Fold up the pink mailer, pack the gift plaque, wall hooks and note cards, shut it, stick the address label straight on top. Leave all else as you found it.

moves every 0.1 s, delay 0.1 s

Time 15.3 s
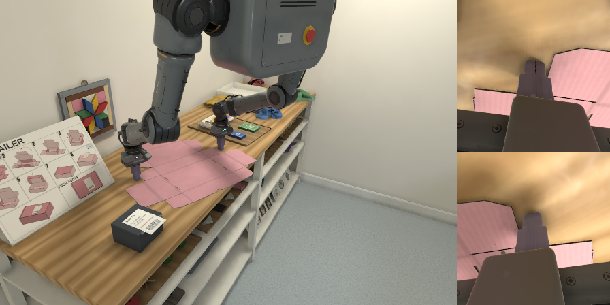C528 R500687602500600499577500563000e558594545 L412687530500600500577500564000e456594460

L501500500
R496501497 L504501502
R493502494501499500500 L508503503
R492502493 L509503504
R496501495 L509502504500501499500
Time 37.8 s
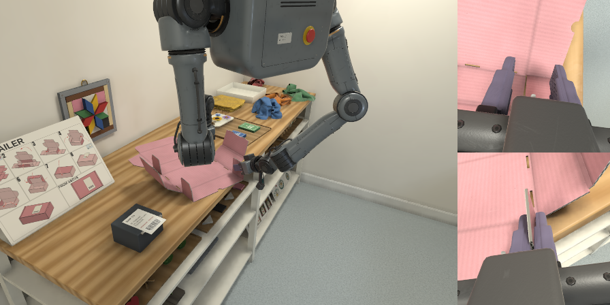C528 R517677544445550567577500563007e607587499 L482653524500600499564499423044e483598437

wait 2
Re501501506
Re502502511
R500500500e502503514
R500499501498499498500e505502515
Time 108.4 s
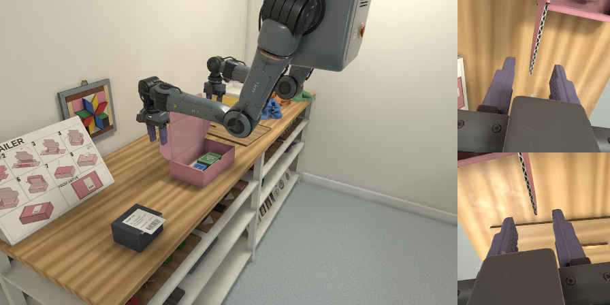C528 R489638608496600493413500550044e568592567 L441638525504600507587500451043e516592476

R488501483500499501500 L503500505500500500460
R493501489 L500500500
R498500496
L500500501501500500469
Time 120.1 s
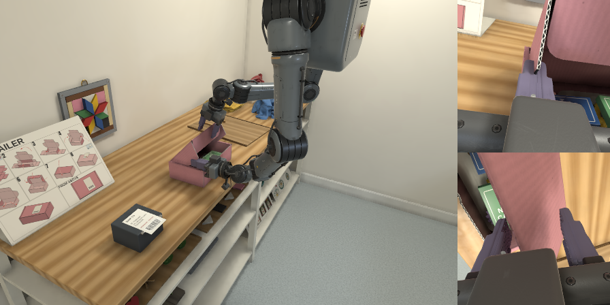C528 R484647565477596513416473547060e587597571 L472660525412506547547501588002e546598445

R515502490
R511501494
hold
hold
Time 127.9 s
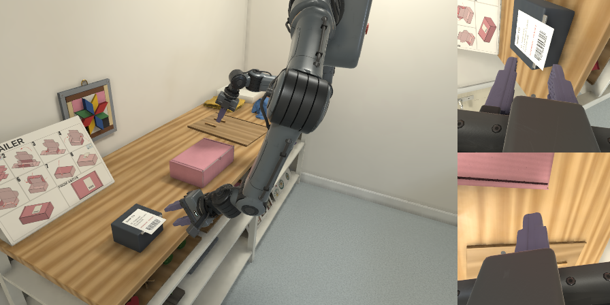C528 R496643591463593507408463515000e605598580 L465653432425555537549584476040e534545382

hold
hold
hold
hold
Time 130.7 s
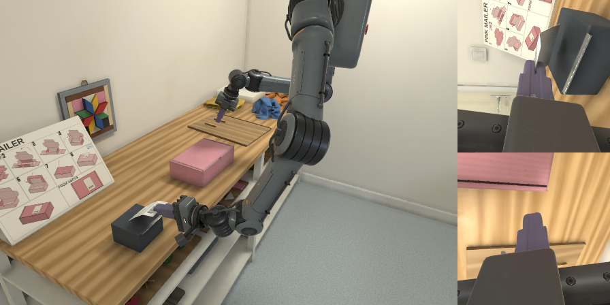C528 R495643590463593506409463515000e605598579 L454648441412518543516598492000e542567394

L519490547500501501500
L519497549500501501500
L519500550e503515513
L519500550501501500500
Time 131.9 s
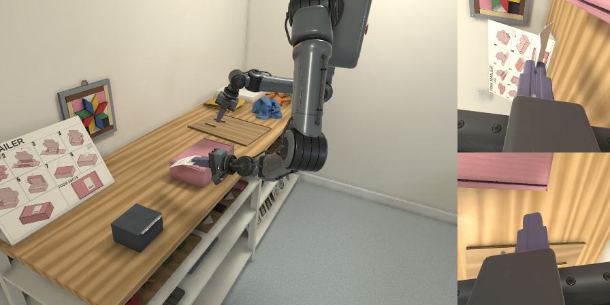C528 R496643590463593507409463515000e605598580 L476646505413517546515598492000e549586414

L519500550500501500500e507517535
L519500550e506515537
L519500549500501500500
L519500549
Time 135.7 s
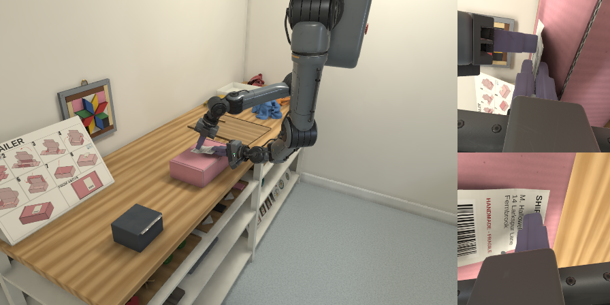C528 R474665565463593506409463516000e580596584 L491662555414517548515599492013e559598467

hold
hold
L500500500
hold
hold
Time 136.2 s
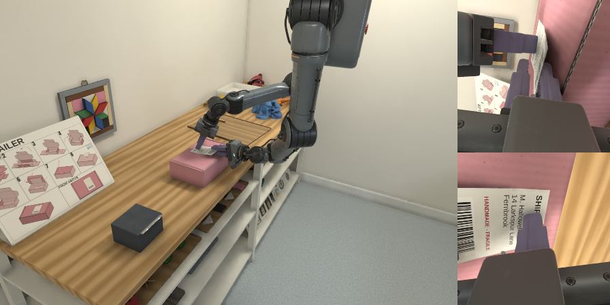C528 R474665565463593506409463516000e580596584 L491662555414517549515599491014e559598467

L511499493
L528498482
R503502498 L534496469
R506495497e507502498 L525491458
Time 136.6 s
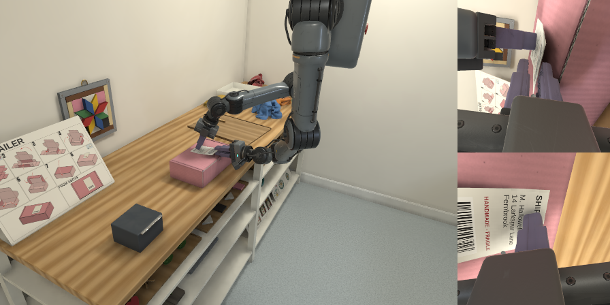C528 R474665565463593506409463516000e580596584 L497661552414517549515598491014e562598463

R513491492e514503499 L511486453500500500540
R520493487e519503502 L498482452500500500540e491493446
R520503488 L490478454500500501540e486489448
R512513493 L488477454500500501540e487486451
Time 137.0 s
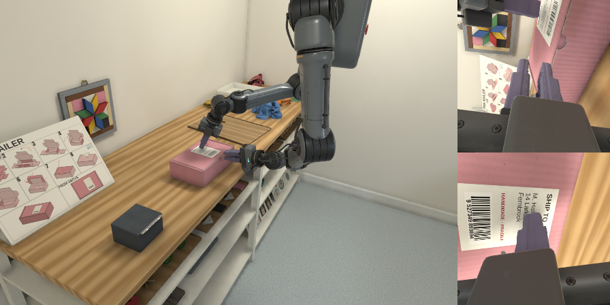C528 R481663561463593506408463516000e587597585 L504654530414518549515598491014e563595435

R504513497 L490483465501499500540e490488463
R501507500 L494492484501500500540e495494484
L498498498500500501540
L500500499500500501540
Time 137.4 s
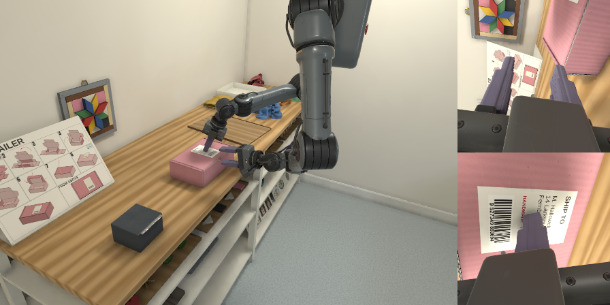C528 R483665560463593506409462516000e587597585 L501648518415518549515598491054e561591425

R502503499 L501501500500500500539
R505495497
R512491492 L501500500
R520493487
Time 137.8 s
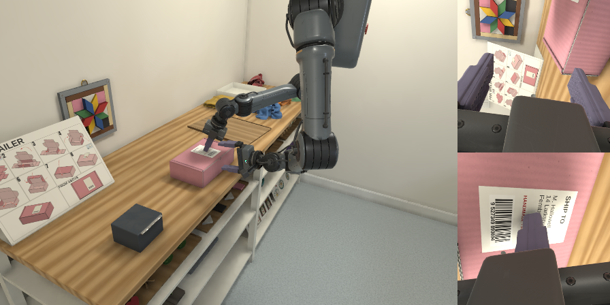C528 R484665559463593506408463516000e588597585 L501648518414517549515598491094e561591425

R521503487
R513513493 L500500500
R503513497
hold
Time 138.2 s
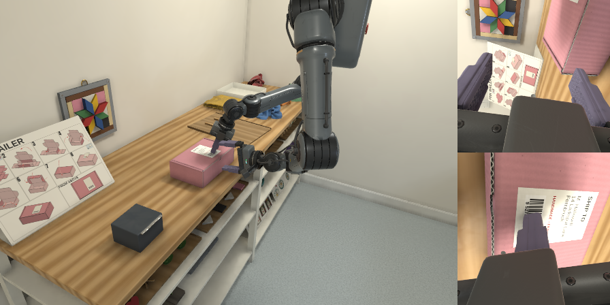C528 R491665555463593506409463516000e593597587 L501648518414518549515598491094e561591425

hold
hold
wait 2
R504487501
R508468504500499500540
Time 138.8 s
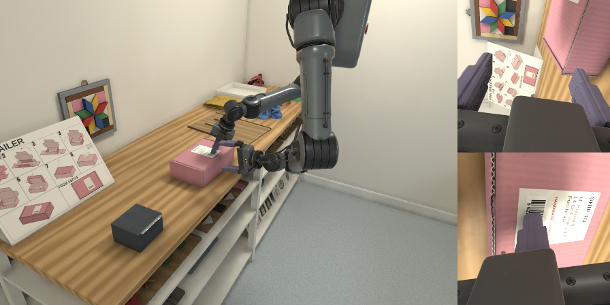C528 R491665555463593506409463516000e593597587 L501648518414517549515598491094e561591425

R515462514500500500540
R524468523500500500540
R529473527500500500540
R531475529500500500540
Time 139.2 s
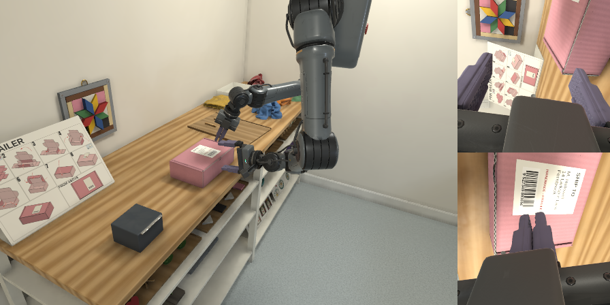C528 R500650562463593506409463515021e606596593 L501648518414518549515598491094e561591425

R530475529500500500540
R528477526500500500540
R517486516500500500538
hold
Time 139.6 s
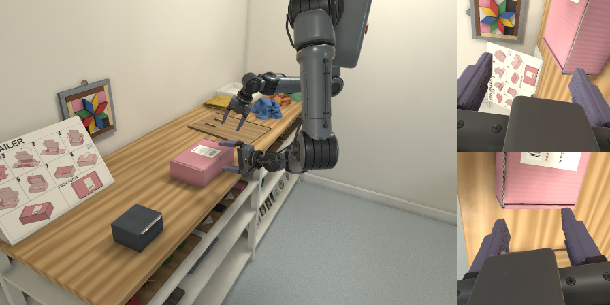C528 R512640574463593506409462515078e621594588 L501648518414518549515598491094e561591425

R499499501
hold
hold
hold
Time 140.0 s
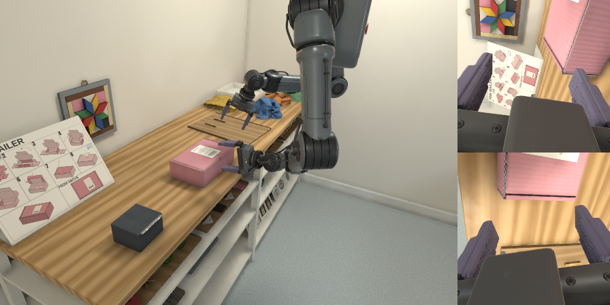C528 R512639575463593506409462515094e621594588 L501648518414518549515598491094e561591425

hold
hold
hold
hold
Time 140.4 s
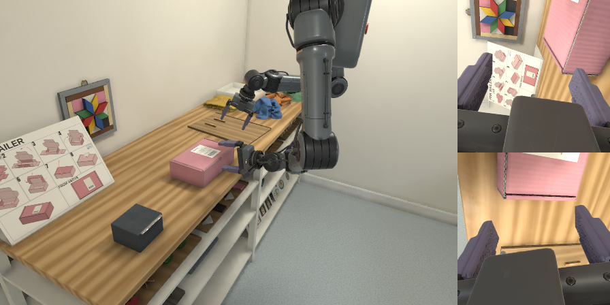C528 R512639575463593506409462515094e621594588 L501648518414518549515598491094e561591425

hold
hold
hold
hold
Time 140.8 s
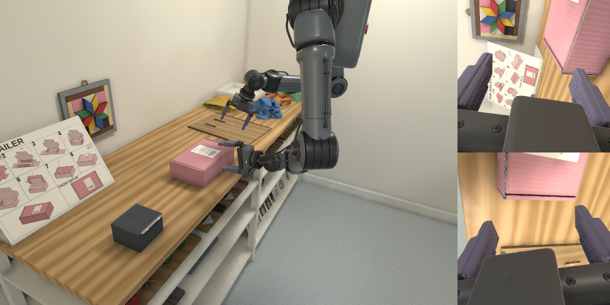C528 R512639575463593506409462515094e621594588 L501648518414518549515598491094e561591425

done
